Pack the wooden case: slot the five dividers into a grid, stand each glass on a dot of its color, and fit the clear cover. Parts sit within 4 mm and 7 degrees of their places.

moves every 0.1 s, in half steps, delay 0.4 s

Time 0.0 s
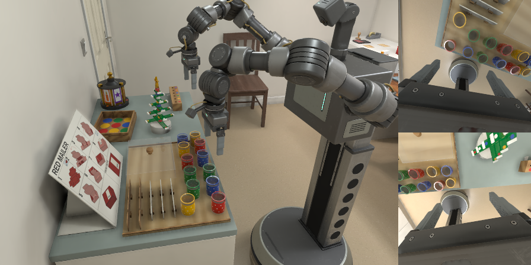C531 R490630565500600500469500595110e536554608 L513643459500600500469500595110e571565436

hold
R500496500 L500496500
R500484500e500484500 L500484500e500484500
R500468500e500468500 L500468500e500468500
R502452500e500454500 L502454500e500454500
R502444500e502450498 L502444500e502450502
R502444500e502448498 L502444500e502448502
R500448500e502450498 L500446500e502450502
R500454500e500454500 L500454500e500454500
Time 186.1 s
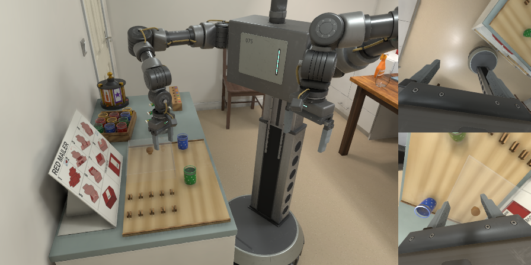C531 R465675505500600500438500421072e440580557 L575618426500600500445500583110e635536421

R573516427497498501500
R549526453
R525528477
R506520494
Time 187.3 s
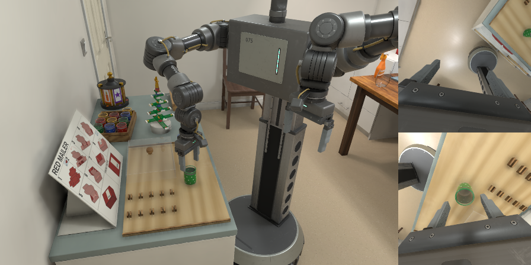C531 R491681480500600500440500420072e462584526 L575618426500600500445500583110e635536420

R502540501
R500528500500500500471
R500514500
hold
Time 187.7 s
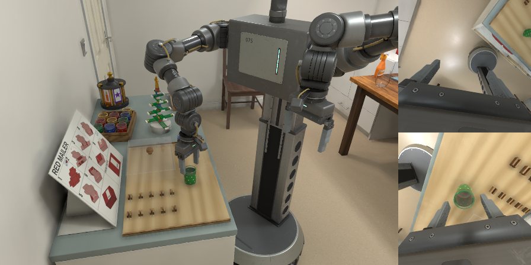C531 R491686480500600500440500420072e462586525 L575618426500600500445500583110e635536420

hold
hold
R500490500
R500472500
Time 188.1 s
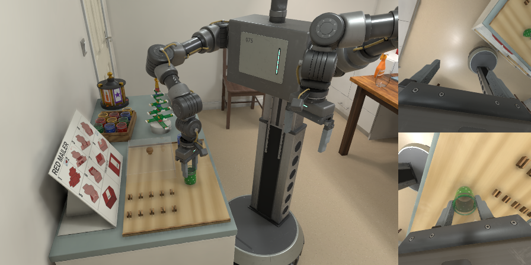C531 R491690480500600500440500420048e463591525 L575618426500600500445500583110e635536420

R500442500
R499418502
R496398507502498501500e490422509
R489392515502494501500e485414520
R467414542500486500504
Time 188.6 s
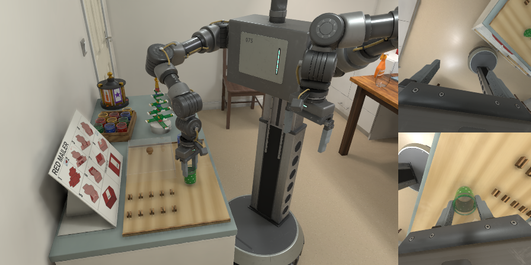C531 R491688479500600500440500420048e463590525 L575618426500600500445500583110e635536420

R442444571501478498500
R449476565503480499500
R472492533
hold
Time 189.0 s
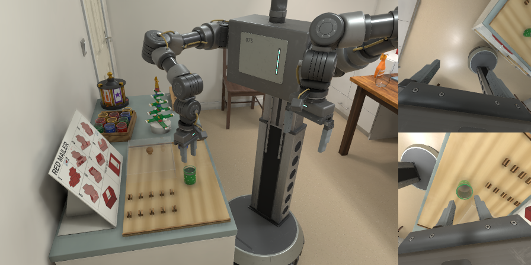C531 R490670481500600500441500419043e461576527 L575618426500600500445500583110e635536421

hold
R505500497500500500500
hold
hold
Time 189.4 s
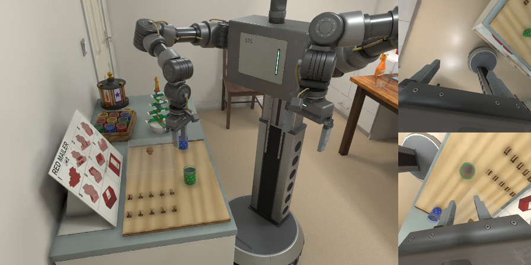C531 R482663491500600500451500413043e452570538 L574618426500600500445500583110e635536421

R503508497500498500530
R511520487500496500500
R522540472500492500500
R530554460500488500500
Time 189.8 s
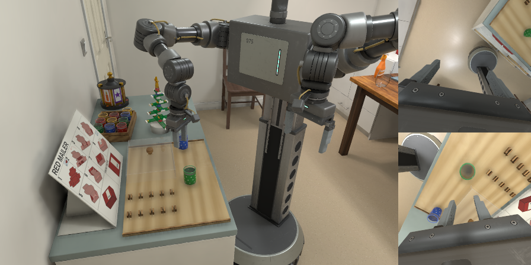C531 R482663491500600500451500413043e452570538 L575618425500600500445500583110e635536421

R536564455500484500500
R533564458500486500500
R524552472498490499500
R514534484497494501500
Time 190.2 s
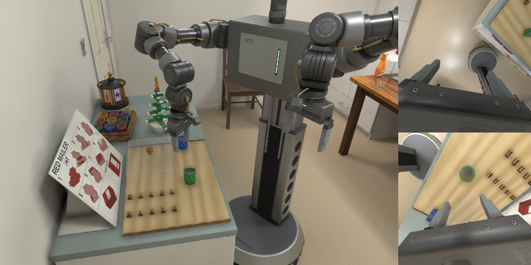C531 R484666489500600500453500412073e454572535 L575618426500600500445500583110e635536421

R506516494
hold
hold
R500500500
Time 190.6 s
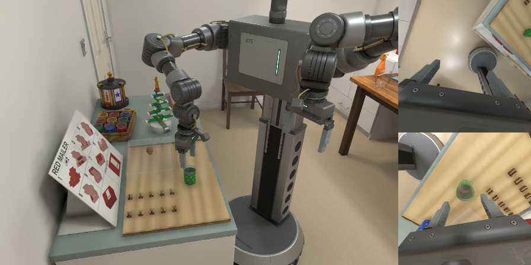C531 R490678481501600501461501408073e461582526 L575618426500600500445500583110e635536421

hold
R498506499
R497514501
R497528501
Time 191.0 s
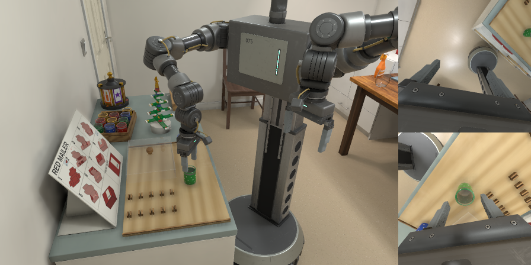C531 R491680480500600500462500407073e462583525 L575618426500600500445500583110e635536421

R497542501
R500544500501500498490
R500534500
R500520500500500500500
hold
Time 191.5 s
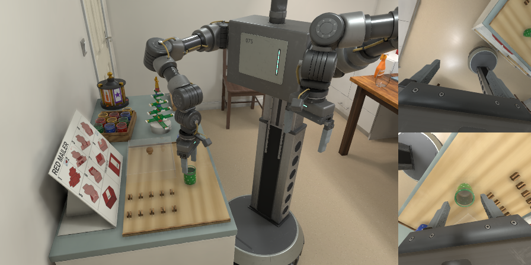C531 R491683480500600500462500407073e462585525 L575618426500600500445500583110e635536421

hold
hold
R500500500500500500480
hold
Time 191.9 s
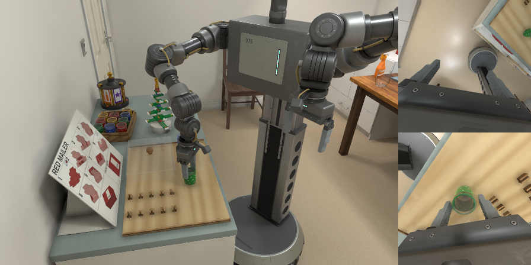C531 R491690480501600500462500407063e463591525 L575618426500600500445500583110e635536421

hold
hold
hold
hold
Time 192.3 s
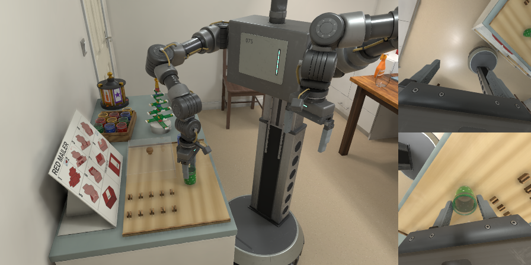C531 R491691480500600500462500407050e463591525 L575618426500600500445500583110e635536421

R500486500e501482496
R500470500
R500442500
R499422502
R494400506500498500500
R486392516500496500500
R466414544500488500500
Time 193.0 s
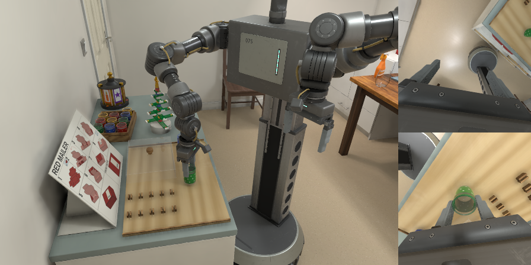C531 R491688480500600500462500407049e463588525 L575618426500600500445500583110e635536421

R442444571500482500500
R427478592503476499500e437470587
R421492596503474499500e439478593
R423500599500474500500e444486599
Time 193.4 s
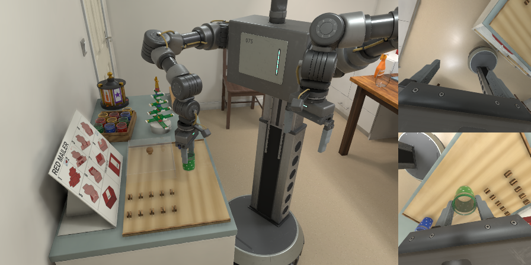C531 R490670481500600500464500407049e460576528 L575618426500600500445500583110e635536421

R423500599500474500500e445492608
R425500597500474500500e453494609
R423498597502476501500e459494611
R423500599502476501500e467496611
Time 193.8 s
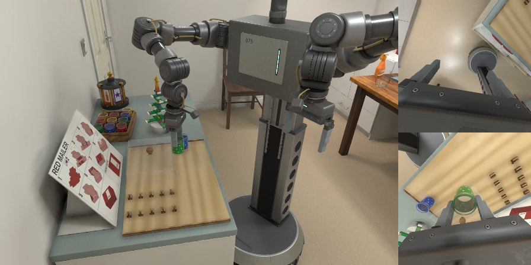C531 R477663497500600500478500402049e449568544 L575618426500600500445500583110e635536421

R421500596500474500500e475496612
R423500597500474500500e481498614
R424498595500474500500e488500610
R423498597502474501500e494504606
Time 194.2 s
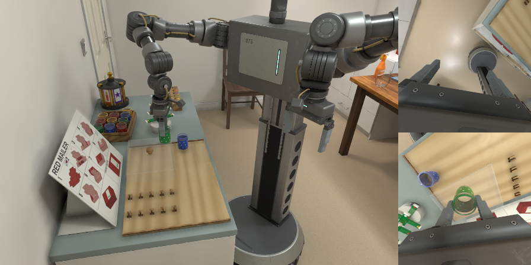C531 R462663516500600500495500400049e439567566 L575618426500600500445500583110e635536421

R423500597502474501500e500502608
R423500597500476500500e506504601
R423500597500474500500
R423498599500474500500
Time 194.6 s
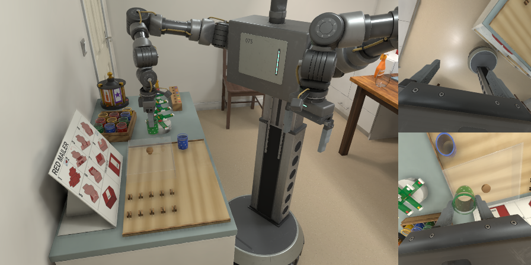C531 R446663535501600500513500401049e434567588 L575618426500600500445500583110e635536421

R423500599502474501500
R423498597499474502500
R424500595502474501500e516506558
R423498597500474500500
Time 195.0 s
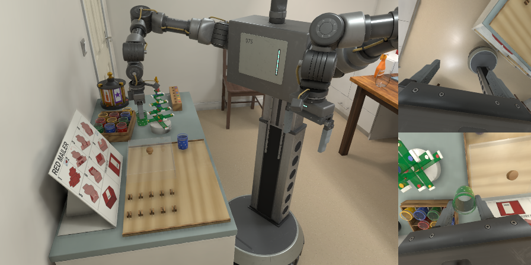C531 R431663554501600500530500405049e435568609 L575618426500600500445500583110e635536421

R421498596502474501500
R424500595499474502500e513520538
R424500595501474503500
R423500597500474500500
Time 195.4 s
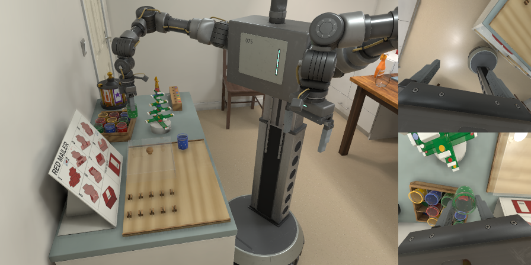C531 R416663573501600500546500411049e439570624 L575618426500600500445500583110e635536421

R422500594502474501500
R429514586502476501500e492522487
R439528575501478503500e490528480
R461538548e490530480
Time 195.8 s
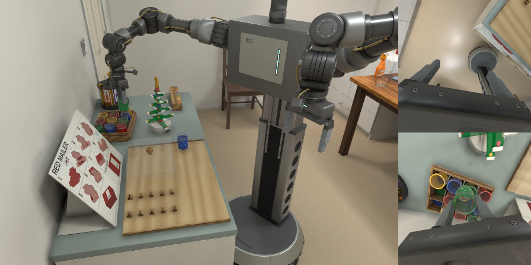C531 R400663593501600500561499421049e441573632 L575618426500600500445500583110e635536421

R480536523499492502500
R494522504
hold
R501498496
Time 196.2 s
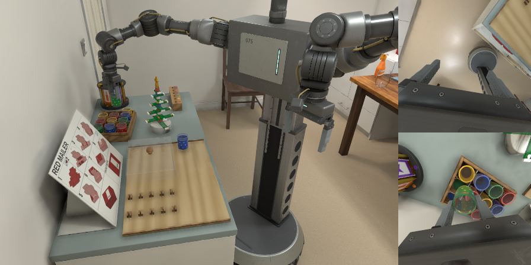C531 R387666610501600500573499432049e440577630 L575618426500600500445500583110e635536421

hold
hold
hold
R500508500
